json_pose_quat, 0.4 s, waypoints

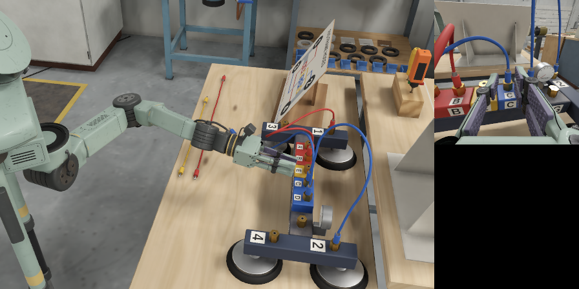R 812 -280 183, 71 -70 -12, -70 -71 1, 27. Base. Camera 208 -1067 1023, 34 70 -62, 90 -43 1
{"arm": {"position": [0.812, -0.280, 0.183], "rotation": [0.255, 0.693, -0.280, 0.614], "gripper": 0.027}, "base": [0.000, 0.000, 0.000]}

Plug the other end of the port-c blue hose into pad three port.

{"arm": {"position": [0.761, -0.179, 0.185], "rotation": [0.180, 0.805, -0.338, 0.452]}}
